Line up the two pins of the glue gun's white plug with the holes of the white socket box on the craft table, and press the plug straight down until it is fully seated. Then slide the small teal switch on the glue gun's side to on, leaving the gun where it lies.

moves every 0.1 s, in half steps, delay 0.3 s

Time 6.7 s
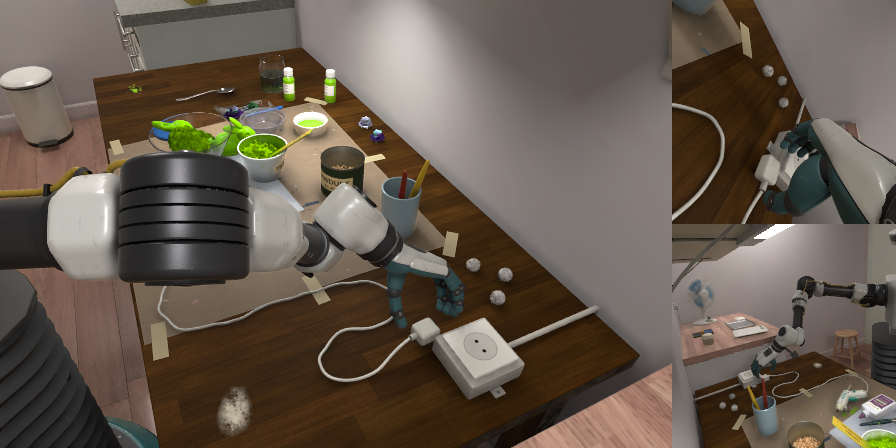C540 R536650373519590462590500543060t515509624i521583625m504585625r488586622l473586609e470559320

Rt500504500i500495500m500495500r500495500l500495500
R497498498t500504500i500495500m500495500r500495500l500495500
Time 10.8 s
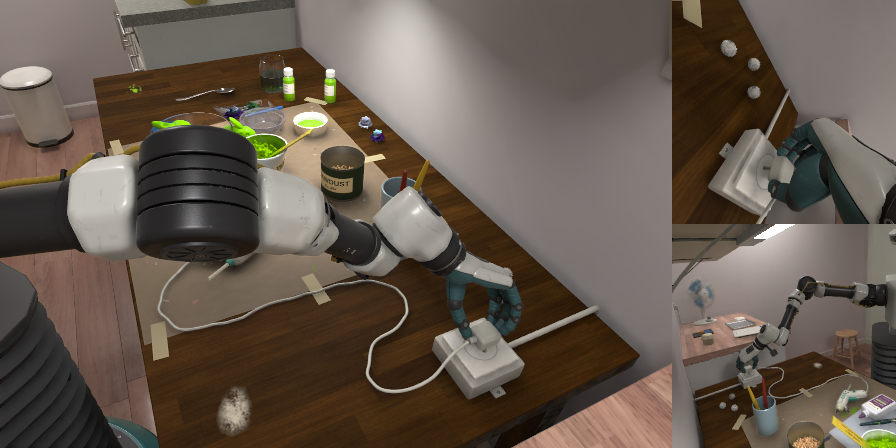C540 R556646364518589458592501540032t515522624i521569625m504570625r487567622l472566609e471559328

R495522494503500502500
R496524492
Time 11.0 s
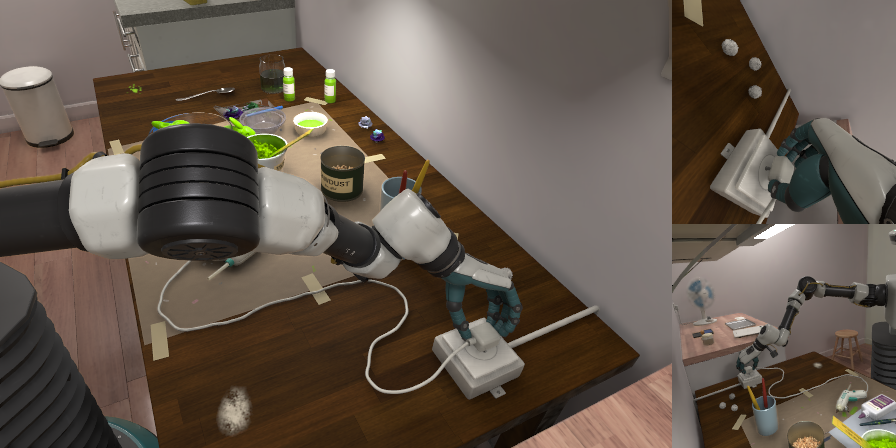C540 R556647364518589457592500540032t515522624i521569625m503570625r487567622l472566609e471560329

R495528491504502505500
R495530491
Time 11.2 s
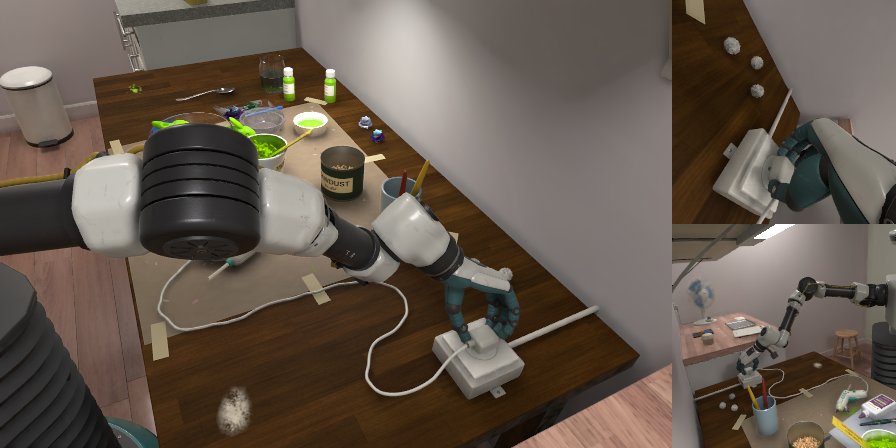C540 R556649364518589458592500540032t515522624i521569625m503570625r487567622l472566609e471560330

Rt503533489i500482495m501490497r501496499
hold
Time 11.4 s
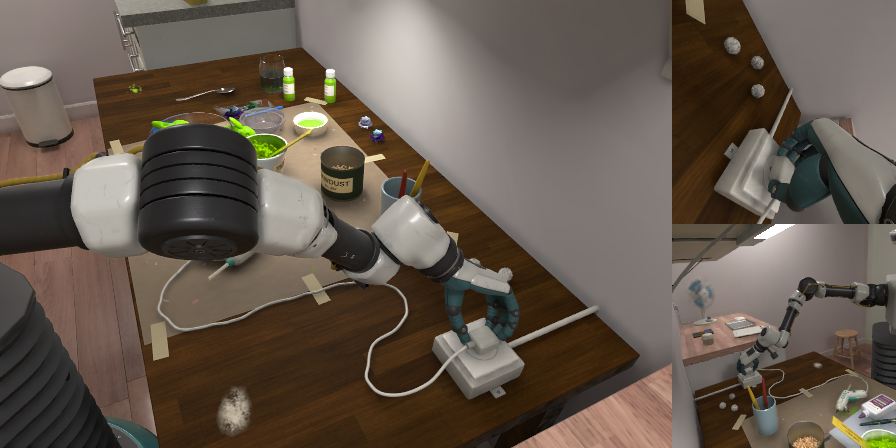C540 R556650364518589458592500539032t515522624i521569625m503570625r487567621l472566609e471561331

hold
R495512491r501497500
